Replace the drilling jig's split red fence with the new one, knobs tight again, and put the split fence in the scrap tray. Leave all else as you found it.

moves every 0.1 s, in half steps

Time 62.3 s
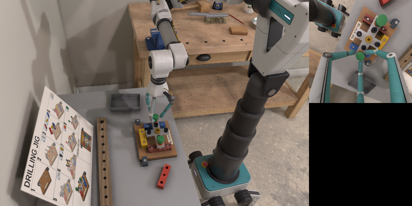C546 R510707437500600499400500495037t500475699i521512699m479512699e513617527

R504498499500642500500t500502500i498499500m502499500
R502498499500630500500t500504500i496498500m503498500
R501498497500614500500t500504500m503498500e514528504
R502498499500584500500t500504500i496498500m503498500
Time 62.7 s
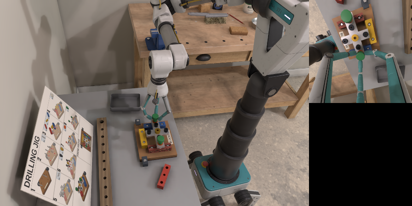C546 R510707437500600499425500566029t500479699i518510699m482510699e516624528

R503498497500548500500t500504500i496498500m503498500
R504498499501480502500t500501500i499500500m501500500
R504498499501416502500t500509497i487493496m513492496
R504498499501372502500t500519493i475485489m525485490e483460499
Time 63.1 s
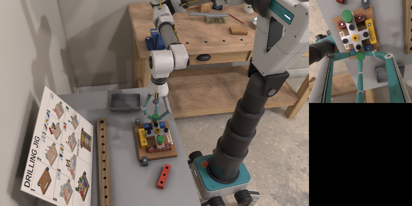C546 R510707437499600499414500552024t500482699i515510699m483509699e516624527

R501498497500358500500t500524490i469480484m532483485
R501496497500356500500t500516495i479485491m522490491
R501496497500356500500t500514496i482486492m521491492
R501496497500354500500t500515495i481485491m523491491e486462496
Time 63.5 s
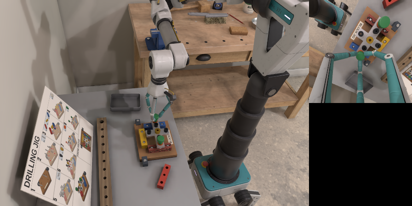C546 R510707437500600499406499466023t500482698i515510699m483508699e513617527

R501496497500354500500
R501498497500354500500e485456492
R503498497500356500500t500517494i479484490m524491490
R503496497500356500500t500520493i475482488m528489488
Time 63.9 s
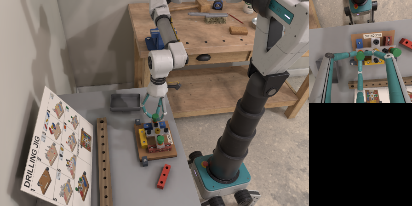C546 R510707437501600499468499405023t500482698i515509699m484508698e510610525

R503496497500354500500t500519494i477483490m526490490e488464489
R503496497500354500500t500521493i474482488m528489489
R503496497500354500500t500519494i476483489m526490490e488458489
R503496497501354502500t500520493i474482488m528489489
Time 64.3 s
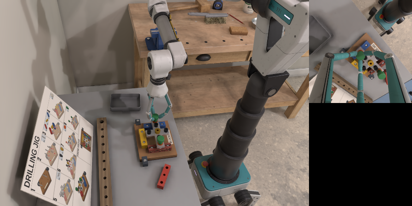C546 R510707437501600500554499416023t500482698i516509699m485508698e508603523

R504496499501354502500t500518494i478484490m524491491
R504496499500356500500t500516495i479486491m522492492
R504498499500356500500e492462488
R504496499500356500500
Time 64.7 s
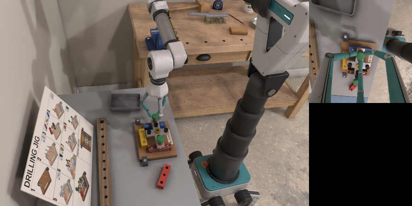C546 R510707437501600500599499490023t500482698i516509699m485509699e506597520

R504496499500354500500m521491492
R504496499500354500500
R504498499500354500500e495464483
R502496499501354502500
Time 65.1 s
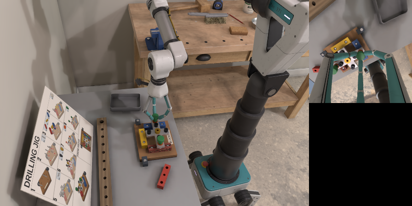C546 R510707437500600501570499572023t500482698i516509699m485509699e505590516

R502496499500364500500t500512496i483489493m516493494
R501498497500408500500t500504499i494496498m506498498
R502498499500464500500t500499500i501500500m499500500
R502498499500538500500t500498500i501500500m499501500
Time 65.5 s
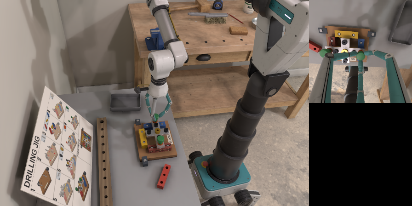C546 R510707437500600501529499596026t500481698i517510699m483510699e504586514

R502498499500596500500t500498500i502500500m499501500e504520520
R501498497500630500500t500498500m498501500
R502498499500642500500t500498500i502502500
R503498497500644500500m497501500
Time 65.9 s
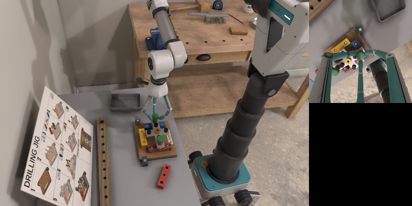C546 R510707437500600500587499548031t500478698i520510699m482511699e505591517

R502498499501646502500t500499500m498501500e508532525
R502498499501646502500t500498500i501501500m498501500
R502498499500646500500t500498501i501501500
R502498499500646500500t500498501
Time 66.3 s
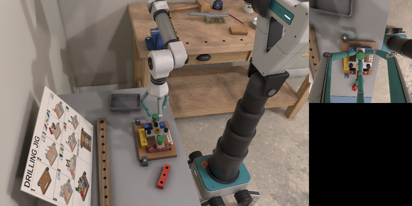C546 R510707437500600500592500461035t500476699i521512699m479512699e506597520

R502498499500644500500m499500501e510534518
R504498499500644500500
R503498497500644500500
R502498499500646500500e512532517
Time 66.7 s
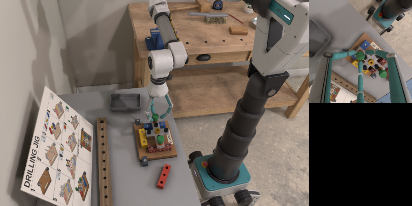C546 R510707437500600500528500404037t500475699i522512699m478512700e508604523

R502498499500646500500
R502498499500646500500
R503498497500644500500e514534517
R502498499500644500500
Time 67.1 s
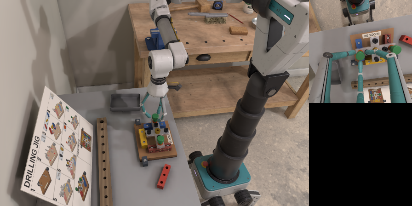C546 R510707437500600499442500418037t500475699i522512699m478512700e510610525

R502498499500646500500
R504500499500646500500e516538512
R504498499500646500500
R503498497500644500500e515534508
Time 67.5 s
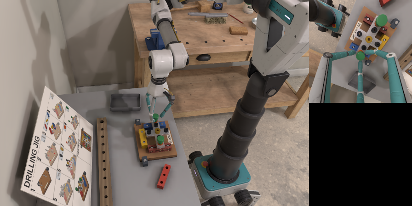C546 R510707437500600499400500495037t500475699i522512699m478512700e513617527

R501498497500642500500t500503500i498499500m503498499
R502498499500630500500t500505500i496498500m505497499
R504498499501614502500t500505500e514528506
R502498499501584502500t500505500i496498500m504498500
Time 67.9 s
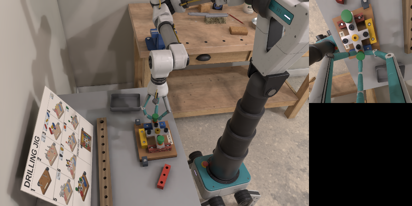C546 R510707437500600500425500566028t500480700i518510699m483510699e516623527

R503498497500556500500t500501500i499500500m501500500
R501498497500530500500t500510497i487493496m512493496
Rt500519493i475487490m524484490
Rt500524490i470484486m529481486
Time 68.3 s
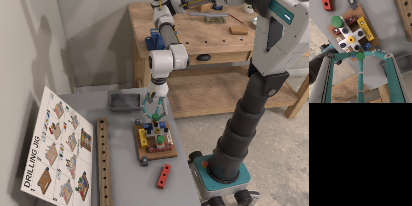C546 R510707437500600500439500579023t500482699i516509699m485510699e516625527

Rt500522491i473485487m527482487
Rt500520493i474486489m526482488
R502498499500492500500t500522492i472484487m527481486
R504496499500450500500t500523492i471484487m529480486
R504496499500402500500e489470504
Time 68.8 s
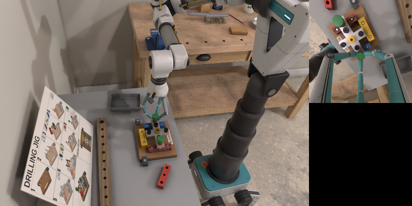C546 R510707437500600500432500573022t500483698i515509698m485509699e516624527

R504496499500370500500
R502496499500358500500e484458501
R502496499500356500500
R502496499500356500500e485458498
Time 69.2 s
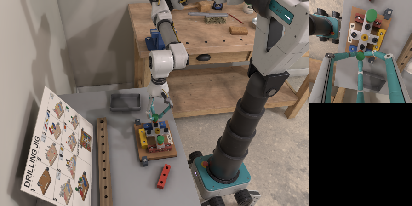C546 R510707437500600500400500498022t500483698i515510698m484509699e513618527

R501496497500356500500i473482487m529481486
R501496497500354500500
R501496497500354500500e486460496
R502498499500354500500
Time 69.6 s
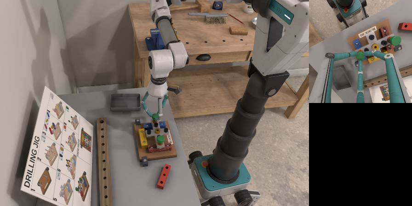C546 R510707437500600499439500421022t500482698i515509698m484509699e511611525

R501496497500356500500
R501496497500356500500e489462491
R501496497500354500500
R501496497500354500500
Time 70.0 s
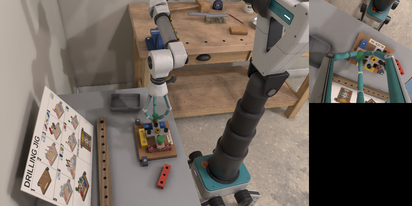C546 R510707437501600500523499403022t500482698i515509698m484509699e508605523

R503496497500354500500t500522492i474483488e490462486
R503496497500354500500
R503496497500356500500
R503496497501356502500e492462488
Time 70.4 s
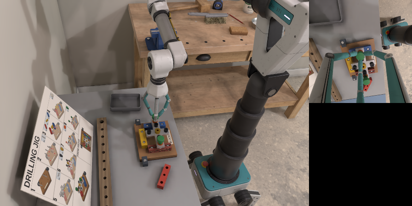C546 R510707437501600500591499458022t500482698i515509698m484509699e507598521

R503496497501354502500
R503496497500354500500
R503496497500354500500t500523492i473482487e494460487
R503498497500356500500
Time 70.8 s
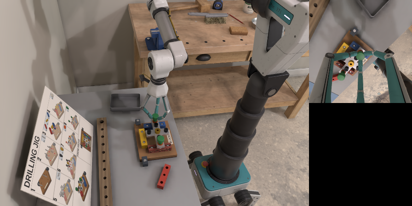C546 R510707437500600500590500545022t500482698i515509698m485509699e505592517

R503496497500354500500
R503496497500364500500t500517494i479486491m522485490
R503496497500406500500t500506498i493495497m508495497
R503498497500464500500t500499500i501500500m499500500
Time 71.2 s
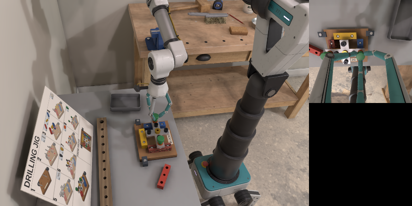C546 R510707437500600501530500595023t500482698i515509699m484509699e504586514

R503498497500538500500t500499500i501500500
R504498499500596500500t500498500i501500500m499500500e504518520
R502498499500630500500t500497500i501500500m498500500
R502498499500642500500t500497500i501502500m497501500
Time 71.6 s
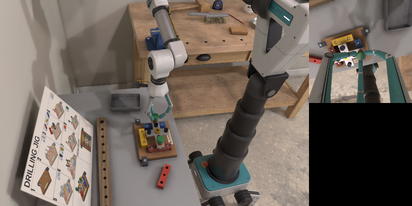C546 R510707437500600500567500574028t500479698i518510699m482510699e505589516

R502498499500644500500m498501500
R502498499500646500500
R502498499502646499500t500499500i501501500m499501500e508534520
R502498499502646499500t500498501i502501500
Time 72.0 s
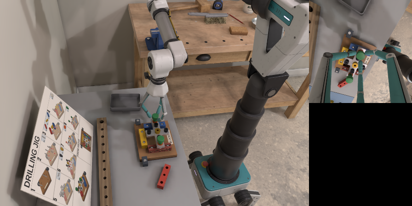C546 R510707437501600500600499494032t500477699i520511699m480511699e506596520

R502498499502646499500m498501500
R504500499501644502500e510534520
R504498499501644502500t500499500
R504498499500644500500
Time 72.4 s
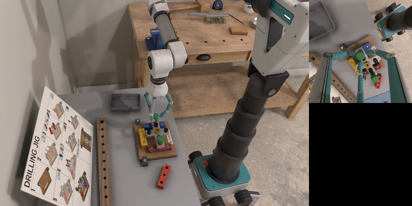C546 R510707437500600500558500418036t500476699i521512699m478512699e508602522

R502498499500646500500e512534519
R502500499500646500500
R502498499500646500500
R503498497500646500500e513532515
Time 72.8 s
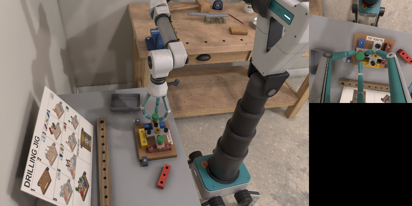C546 R510707437501600499472500404037t500475699i521512699m478512699e510609525

R502498499500644500500
R502498499500644500500
R502498499500644500500e516538512
R504498499500646500500
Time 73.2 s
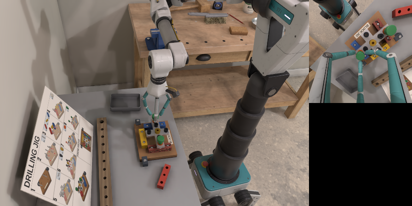C546 R510707437500600499408500462037t500475699i521512699m478512699e512615527

R503498497500646500500e515534508
R503498497500644500500t500502500i498499500m502499500
R501498497501630502500t500505500i496498500m504498500
R502498499500612500500e514528504
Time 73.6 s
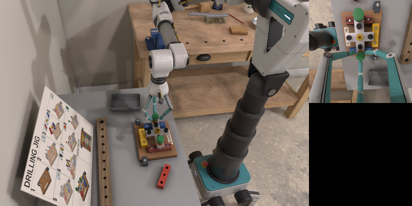C546 R510707437500600499412500547033t500477699i520511699m480511699e515622527

R502498499500584500500t500505500i496498500m503498500
R502498499500548500500t500504500i497498500m503498500
R504498499501480502500t500501500i499499500m501500500
R504498499501416502500t500510496i487493495m513493495e490474501
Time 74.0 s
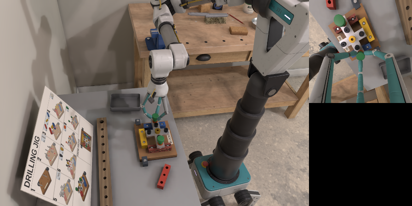C546 R510707437500600499431500572027t500481700i517510699m483510699e516624528

R504498499500374500500t500520493i475486490m524486490
R502498499500358500500t500523491i471482486m529483487
R502498499500356500500t500519493i475483488m526486489e484460496
R501498497500354500500t500515495i480486492m522490492
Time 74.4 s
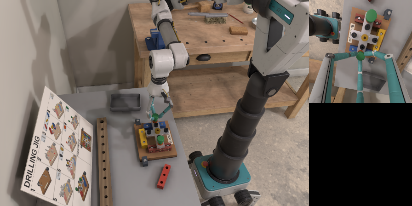C546 R510707437500600499400500499022t500483698i515510698m483508698e513618527

R501496497500354500500
R501496497500354500500m523490492e486460494
R501496497500356500500t500519493i477483489m526489489
R501498497500356500500t500521492i474482487m530487487
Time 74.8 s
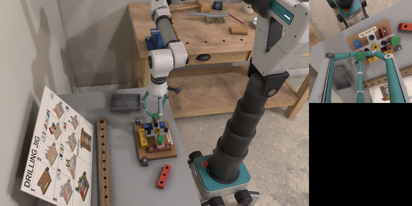C546 R510707437500600499439500421023t500483698i515510699m483508698e510611525

R501498497500354500500t500524491i471480486m533485486e489464491
R501496497500354500500i470480485
R503496497500354500500m533485486e488460489
R503496497500356500500t500521492i473482487m529487488
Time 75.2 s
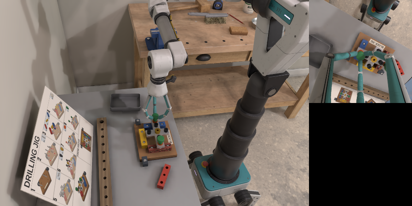C546 R510707437501600500523500403022t500483698i515509699m484508698e508604523

R503496497500354500500t500517494i478484490m524490491e490462486
R503498497500354500500m524491491
R503498497500354500500t500521493i474482488m528489489e491464486
R503496497500356500500t500517495i479485491m523491492
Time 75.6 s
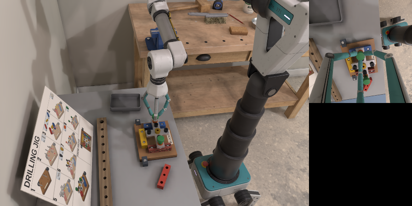C546 R510707437501600500591499458023t500483698i516509699m484509698e506598520

R503496497500356500500e493464483
R504498499500356500500t500518494i476485490m524490491
R504498499498354501500t500517495i478486491m521491492e495462489
R504498499498354501500t500516495
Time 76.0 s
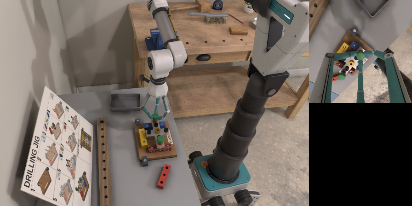C546 R510707437500600501590499544023t500482698i516508699m485509698e505592517

R504496499500354500500i478487491
R502496499501364502500m520490492
R502494499500404500500t500518494i474487489m522487491
R502492499500452500500t500520493i471485487m525485489
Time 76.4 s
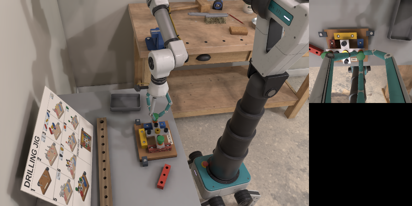C546 R510706437500600500530500595023t500483698i517508699m486510698e504586514

Rt500522492i469484486m527484488
hold
Ri468484485m527483487
hold
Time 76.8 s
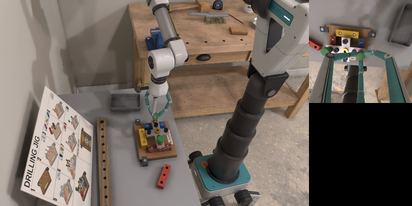C546 R510706437500600500524500597022t500483698i516508699m485510698e504585514

hold
R504486499t500522492m528483487e501484502
R499478498500502500500i468484485m528482487e501478504
R482480497500512500500e502486506
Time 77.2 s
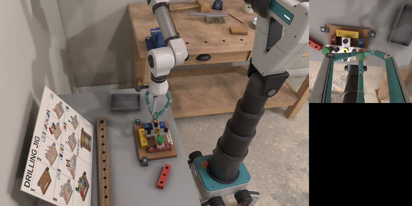C546 R509704437500600500524500597022t500483698i516508699m485510698e504583514

R463496497500528500500
R434516497500554500500
R411536498500580500500
R396552496500600500500
